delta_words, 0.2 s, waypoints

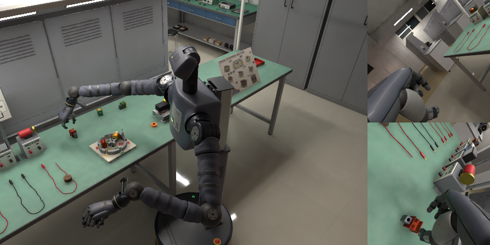R -699 1112 1492, -1 97 25, -65 18 -73, 24, tips 15 20 124, 15 74 125, 6 43 74, -10 40 66, -21 39 60. L -355 1024 714, -39 88 -26, 86 45 25, 23, tips 15 -20 124, 15 -73 125, 6 -43 74, -10 -40 66, -22 -39 59. Base. Camera 1997, 0 59 81, 100 -1 0

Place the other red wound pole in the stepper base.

R left 3 down 23 away 7 tipaway 0 open 2t500498500i500501500m500500500r500500500l500500500 L right 0 open 1t499501500m500500500r500500500l501500499
